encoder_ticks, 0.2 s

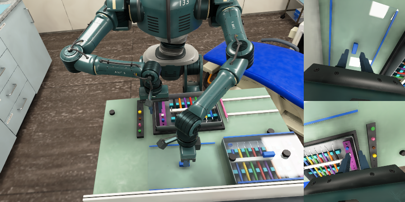R joints 79 27 -92 109 78 -86 -103, 385 -56 943, 0 0 -100, 11 -99 0, 26. L joints 84 6 -104 47 -85 75 -44, 588 62 909, 0 0 -100, -100 -8 0, 34. Torso joints 456. Base. Camera 995 27 1647, -68 -11 -72, -7 99 -8
2945,2355,997,3293,2937,1068,877,26,3001,2114,867,2588,1086,2902,1551,34,456,0,0,2048

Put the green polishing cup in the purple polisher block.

2950,2414,1004,3250,2948,1078,774,26,3001,2115,867,2589,1086,2902,1551,34,456,0,0,2048
